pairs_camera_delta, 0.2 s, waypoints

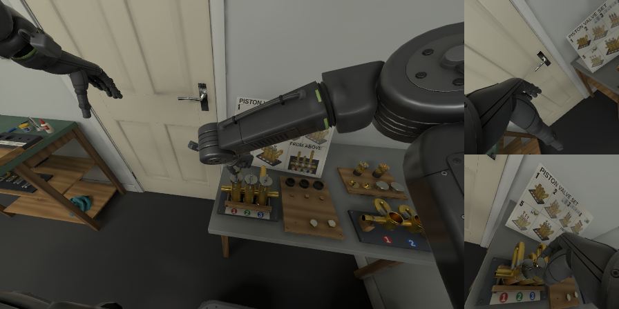R 12 49 508, 0 73 68, 57 -56 60, 6, tips 12 29 103, 12 58 105, 6 37 53, -8 36 47, -18 35 43. L -302 -120 383, 0 73 68, -15 67 -72, 81, tips 13 10 103, 18 -89 104, 3 -90 105, -11 -90 102, -24 -88 86. Base. Camera 560, 0 -73 -68

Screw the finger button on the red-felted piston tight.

R: position x=+0 y=-1 z=+1 rotation rx=-0.1 ry=+9.2 rz=+8.5 grip=-6 thumb thumb_x=+7 thumb_y=+38 thumb_z=-27 index index_x=+12 index_y=-49 index_z=-35 middle middle_x=+0 middle_y=+0 middle_z=+0 ring ring_x=+0 ring_y=-1 ring_z=+1 little little_x=+0 little_y=+0 little_z=+0 | L: position x=+0 y=+0 z=+0 rotation rx=-0.1 ry=+0.0 rz=+0.0 | base forward=+0 left=+0 turn_left=+0.0
